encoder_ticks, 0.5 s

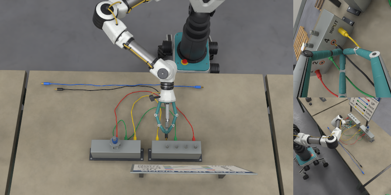R joints 117 51 -114 108 -132 53 75, 741 -203 57, 76 2 -65, -65 -1 -76, 3, tips 0 -7 198, 6 6 199, -7 6 199. Torso joints 221. Base. Camera 1354 -315 1703, -43 1 -90, -2 100 2
3377,2630,753,3276,547,2652,2896,3,0,-7,198,6,6,199,-7,6,199,221,0,0,2048

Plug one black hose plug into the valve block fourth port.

3375,2616,755,3255,553,2654,2891,9,0,7,193,-11,-6,190,11,-6,190,221,0,0,2048
